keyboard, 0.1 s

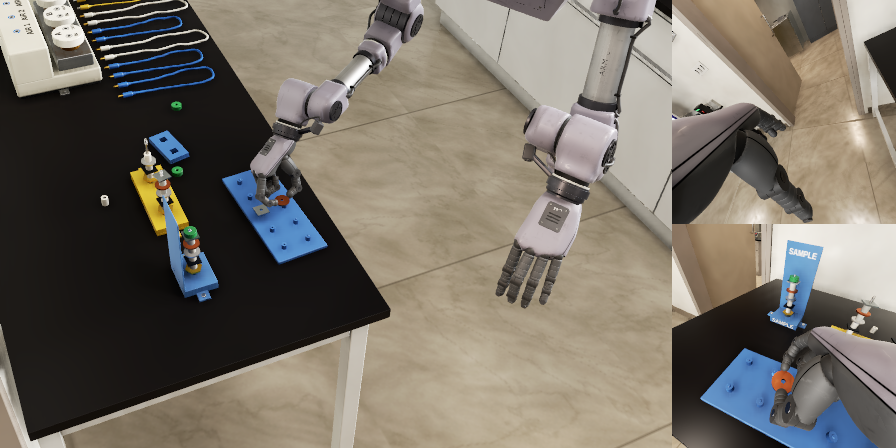R -49 1226 1304, 28 90 -33, -84 6 -53, 14, tips 15 25 108, 23 65 110, 5 44 68, -11 41 60, -27 39 55. L 349 969 897, 0 100 0, 55 0 84, 96, tips 15 12 123, 26 -105 124, 5 -106 125, -16 -106 122, -40 -102 103. Base. Camera 1285, 4 70 71, 100 -5 0

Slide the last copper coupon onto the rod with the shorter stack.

R> a19 r9 w6 x4
